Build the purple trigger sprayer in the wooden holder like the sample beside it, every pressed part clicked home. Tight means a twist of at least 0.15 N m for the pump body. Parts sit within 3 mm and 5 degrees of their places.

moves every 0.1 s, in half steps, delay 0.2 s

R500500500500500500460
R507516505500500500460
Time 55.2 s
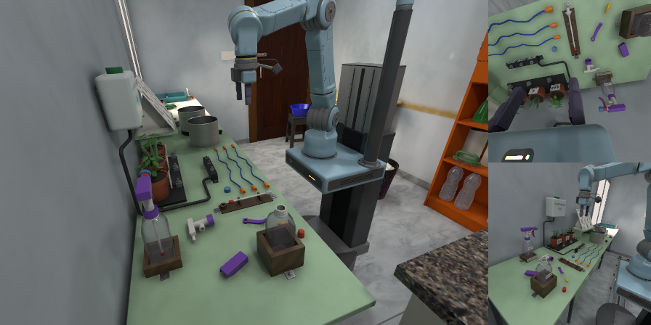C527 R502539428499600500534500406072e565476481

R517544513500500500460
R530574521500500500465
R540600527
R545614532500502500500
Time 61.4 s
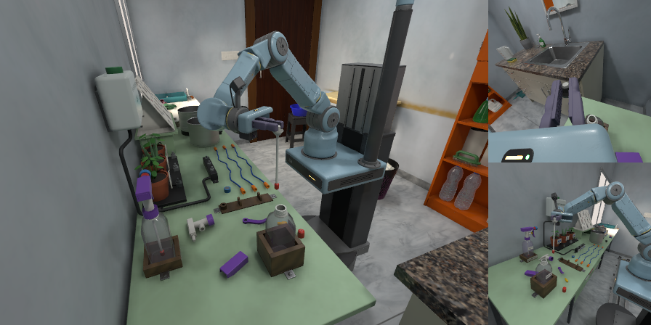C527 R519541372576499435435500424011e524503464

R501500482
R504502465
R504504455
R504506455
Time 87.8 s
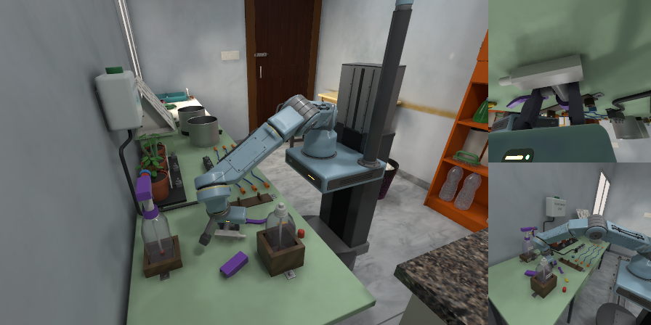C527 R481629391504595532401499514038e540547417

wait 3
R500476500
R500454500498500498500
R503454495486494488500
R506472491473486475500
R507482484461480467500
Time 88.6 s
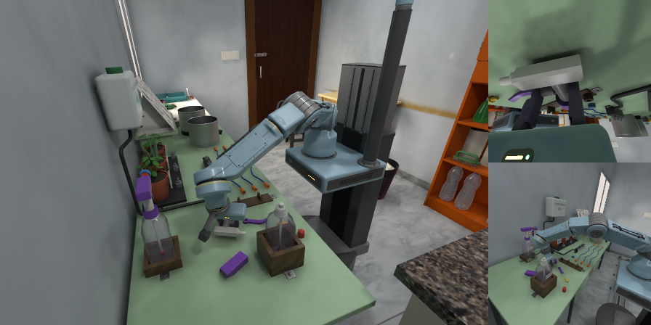C527 R481623391505595530401501514038e540541419

R510486480450476463500
R512490477444476462500
R512490475442476464500
R511490473440478471500
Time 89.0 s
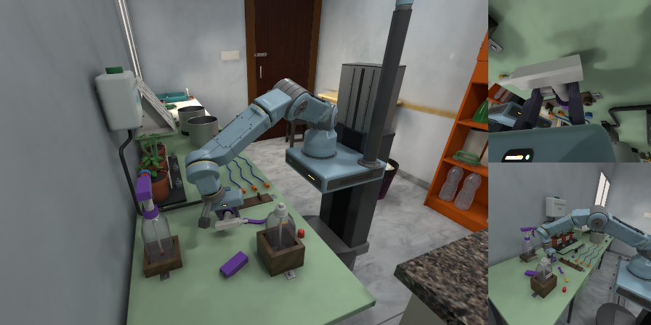C527 R483619387526597502404526494038e529534430

R511490473438478473500
R509488474434480476500
R510490476433484478500
R510490476432486482500
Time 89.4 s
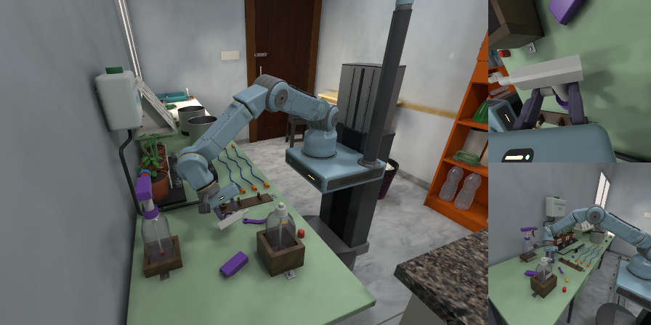C527 R485617382548582468414536464038e516534442

R508490478430488485500
R506492480432492486500
R503494485435496490500
R502498489446500494500
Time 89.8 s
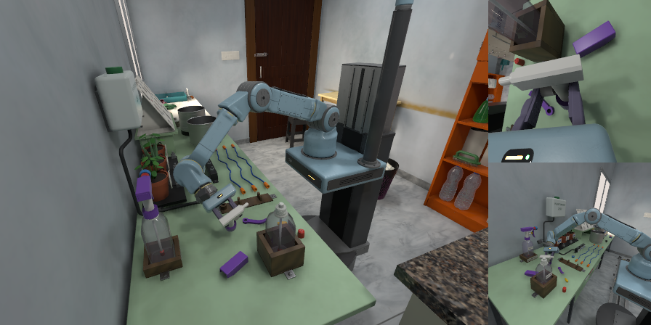C527 R487614377561550439422521440038e504541453

R501502494460500495500
R501512496477500496500
R502520498
hold
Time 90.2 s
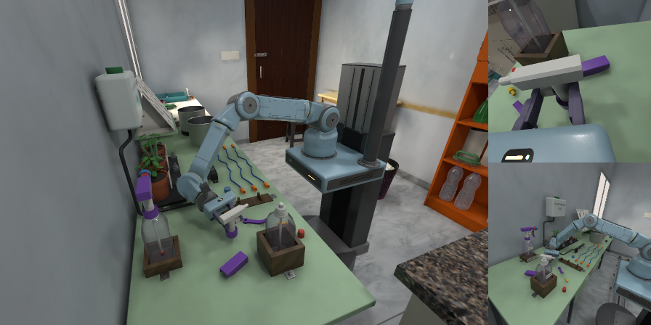C527 R487614374563523426423501436038e498551459

R500506500
R500502500
hold
hold
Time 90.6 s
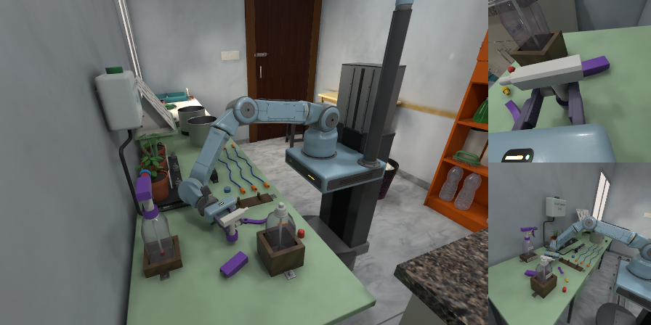C527 R487617374563522425423500436038e498553459

R500504500
R500508500
R500510500
R500508500
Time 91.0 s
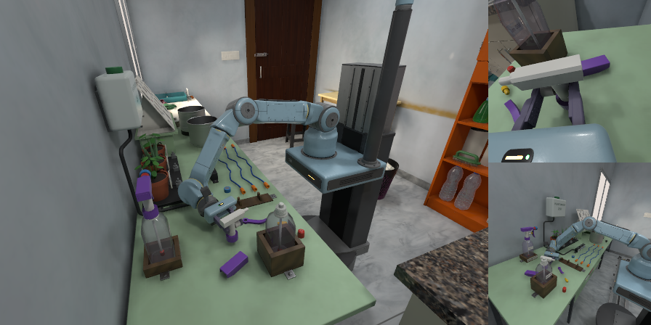C527 R487618374563522425423501436038e497553459

R500506500
R500506500
R500506500
R500506500
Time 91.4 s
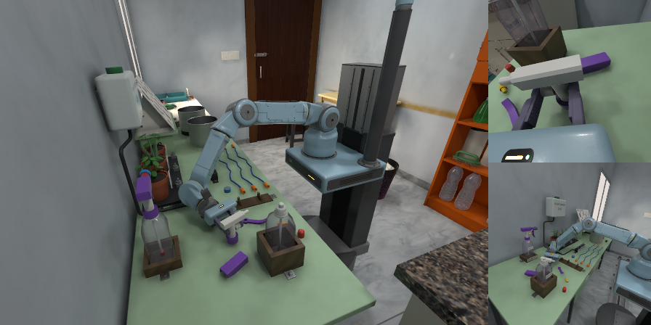C527 R487619374563522425423501436038e497554459

R500504500
R500504500
R500506500
R500506500
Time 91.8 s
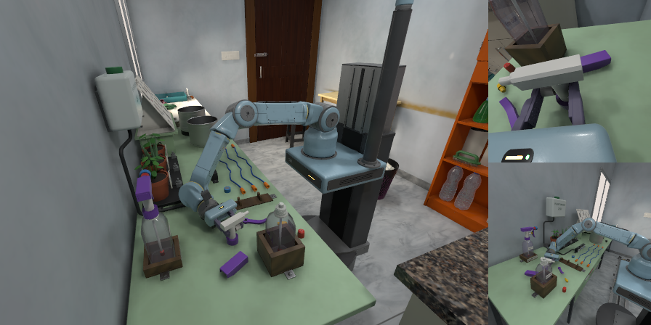C527 R487620374563522425423501436038e497555459

R500504500
R500504500
R500506500
R500500500
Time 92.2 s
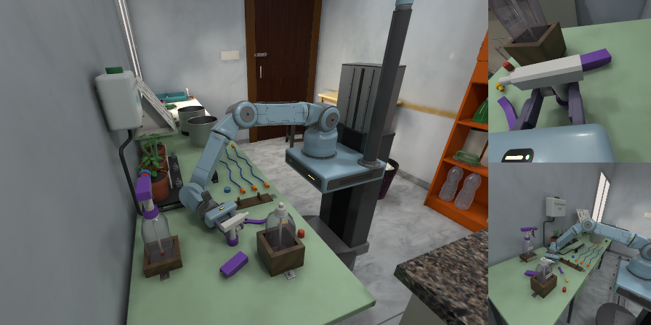C527 R487621374563522425423501436038e497556458

hold
hold
hold
hold
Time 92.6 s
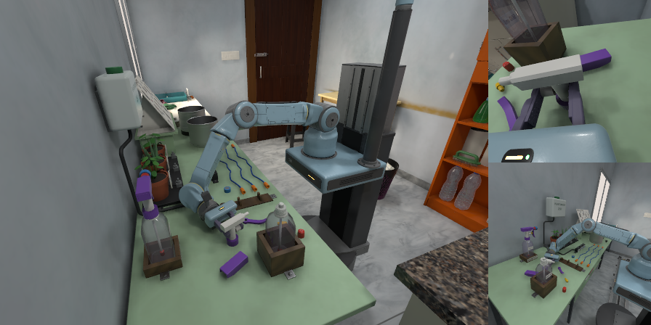C527 R487621374563522425423501436038e497556458

hold
R500500500500500500510
hold
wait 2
R498500498
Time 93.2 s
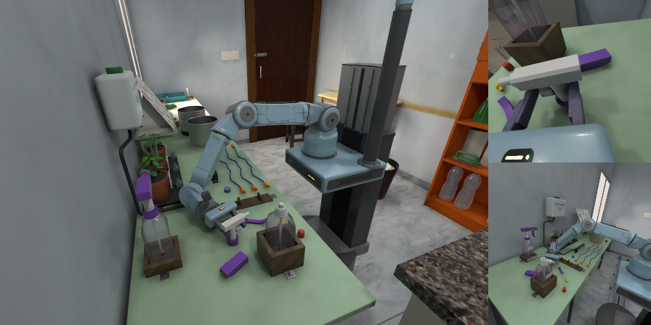C527 R487621374563522425423501436048e497556458

R495500497
R495500495
hold
hold
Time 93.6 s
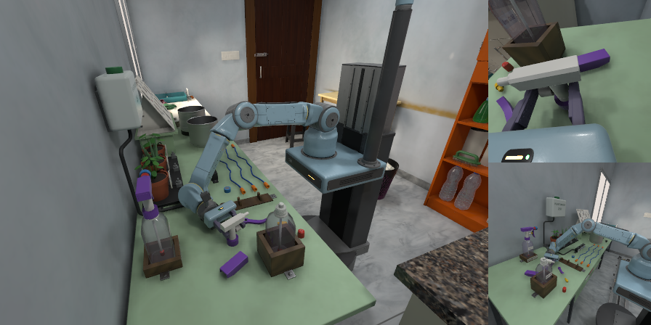C527 R486621374563522425423501436048e497557458

hold
R485496517
R470490536
R466484545501500506500
R475480539501496516485
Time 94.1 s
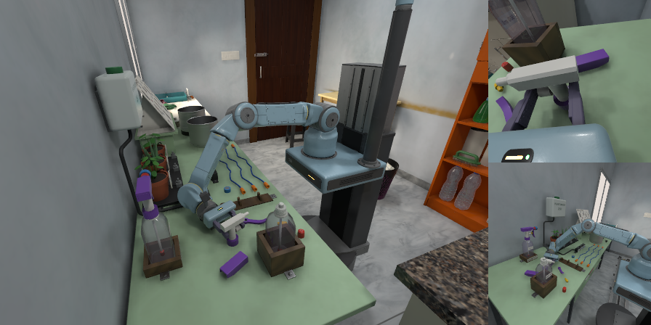C527 R484620376563522425423501436048e496556460

R498474531501490536500
R521466523501484559500
R537452515503476571500
R541446513505472570500
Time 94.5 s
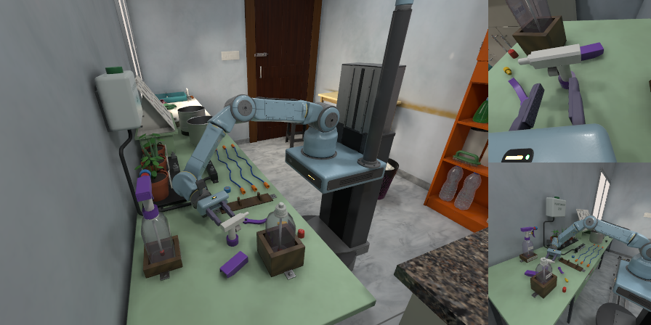C527 R481616384561535428428486432033e498542464

R543440510507466568500
R543434510509462568500
R540432507513456567500
R531436502516454562500
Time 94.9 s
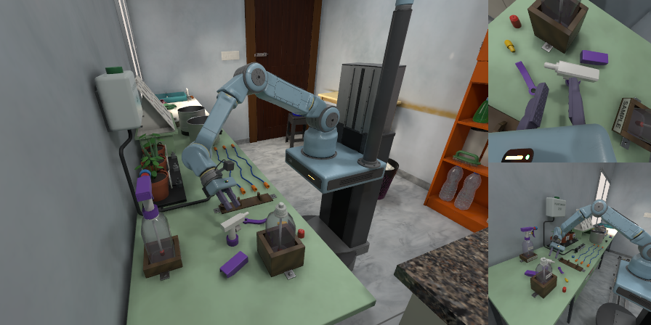C527 R490603387548567443460459418033e513516462

R520446496517452556500
R513456493520448553500
R504472487526444550500
R497492482527444546500
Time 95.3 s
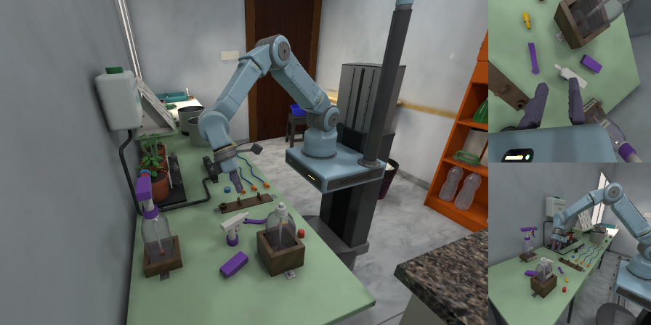C527 R496590387528590466512462408033e531502457

R496518478530446539500
R500538478528454531500
R503546481518472519500
R504542489508488509500
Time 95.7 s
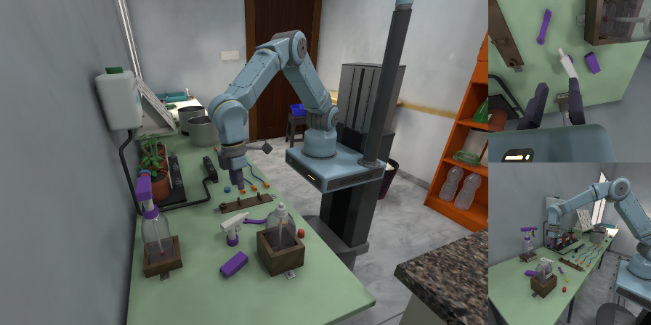C527 R496590383506600493556491418033e538506445

R502526498505496503500
hold
hold
hold
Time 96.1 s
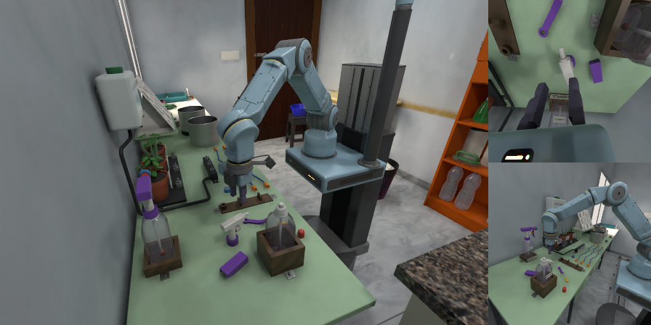C527 R496597381499600500564501423033e539509441

R487516486
R477530474500498500500
R472542471
R475544474
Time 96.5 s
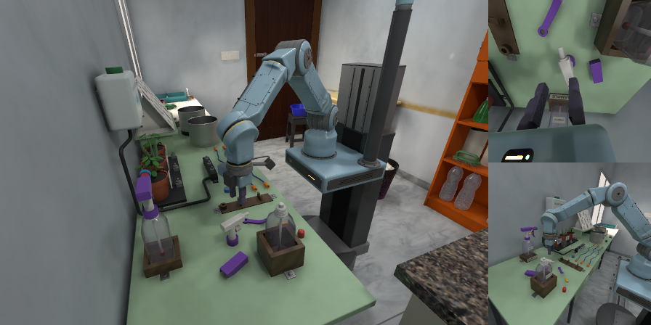C527 R494599379499600500564501423033e537513439

R485544485
R495540495
R500532500
R500528500
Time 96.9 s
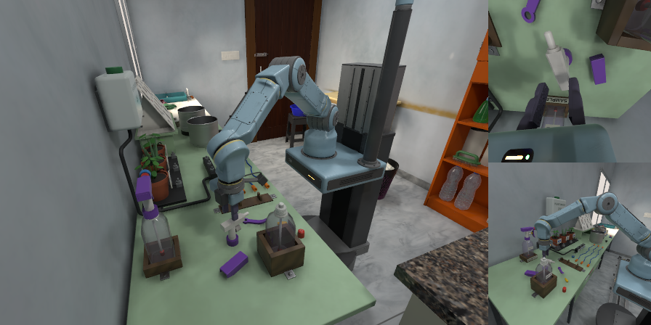C527 R490608375500600501565501424033e533521435

R498518500
R496506503
hold
hold
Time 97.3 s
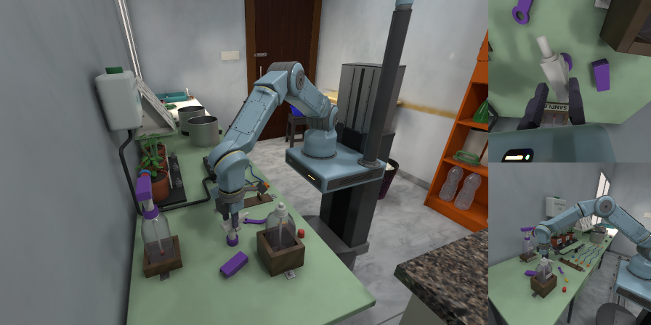C527 R490613375500600500565501424033e532523434

R500500500500498500467
hold
hold
hold
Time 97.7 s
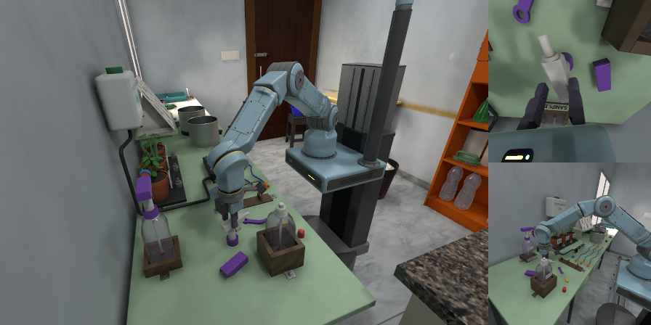C527 R489613375500600500565501424031e532523434

hold
hold
hold
hold
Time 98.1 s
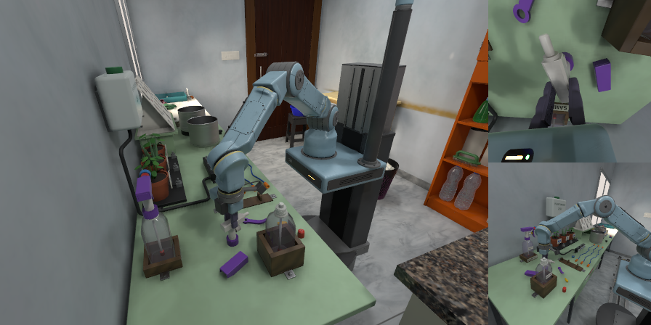C527 R489613375500600500565501424021e532523434

R500478500
R502454500
R506434497500490500500
R508422490500474500500
R517408481500452500500
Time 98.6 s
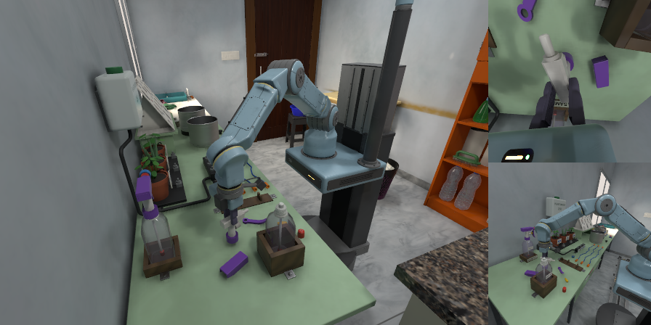C527 R490607375499600500566501425021e534519436

R527398470500434500500
R536398463500428500500
R541398458500426500500
R547402457500424500500
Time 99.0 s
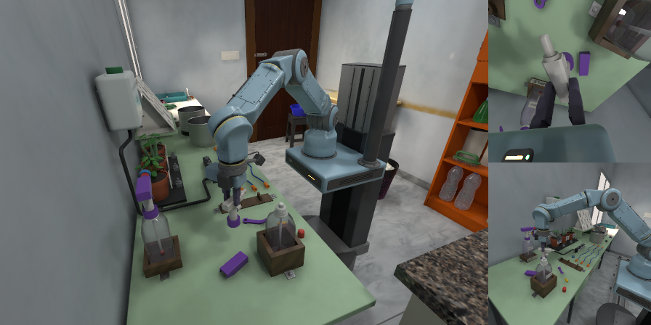C527 R494586370499600500590501456021e537514438

R551408458502420500500
R555428467502420498500
R554452475500424498500
R545482491500444500500
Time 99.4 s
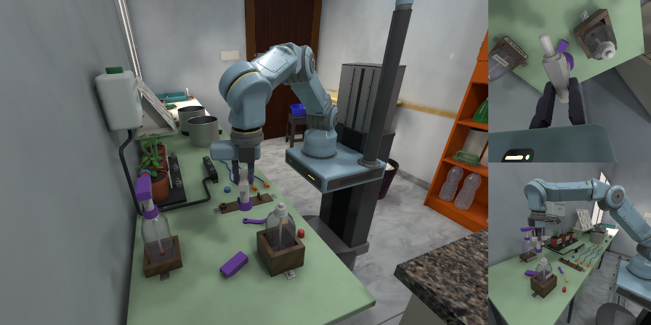C527 R504565361499600500599501512021e542514434

R535504502500468500500
R517510505500488500500
hold
R500500500500500500500
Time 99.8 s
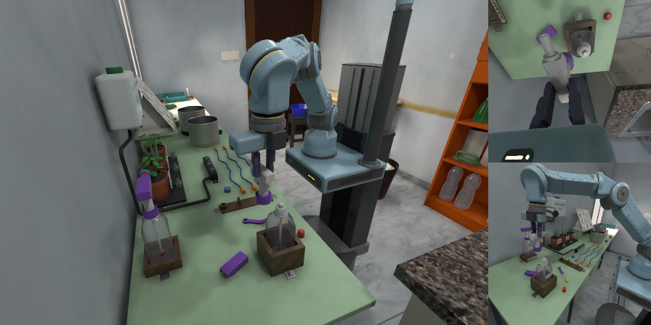C527 R513562359499600500589500546021e545511435

hold
R504500501
R518504507
R533506512
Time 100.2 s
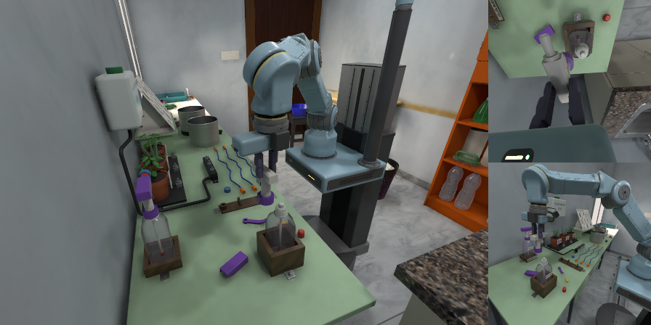C527 R514563359499600500589500546021e545510435

R541510515
R539516513
R524520510
R509518504
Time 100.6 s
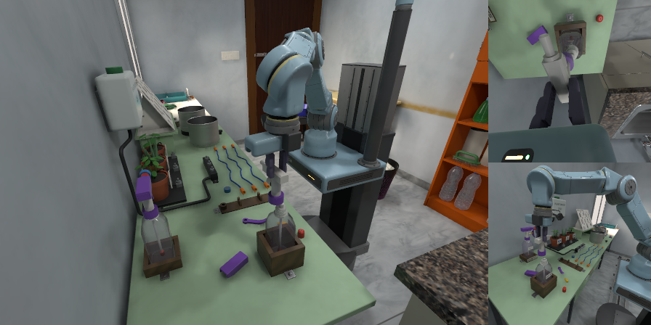C527 R521565362499600500589501546021e548505439

R500518500
R500516500
R500510500
R500504500
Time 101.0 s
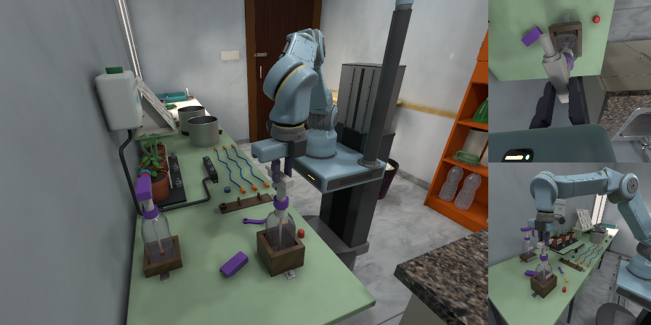C527 R523569362499600500589500546021e548504439

hold
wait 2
R500502500
R500506500
R500508500
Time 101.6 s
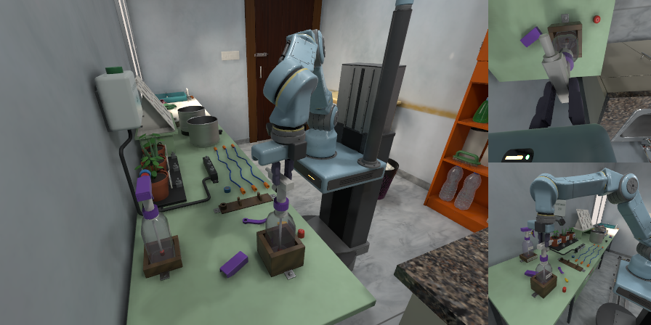C527 R523569362499600500589501546021e548504439

R500506500
R500506500
R500506500
R500506500
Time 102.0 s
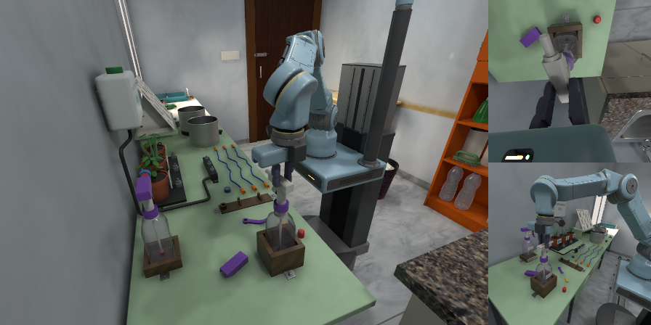C527 R523571362499600500589500546021e548505439

R500506500
R500506500
R500506500
hold
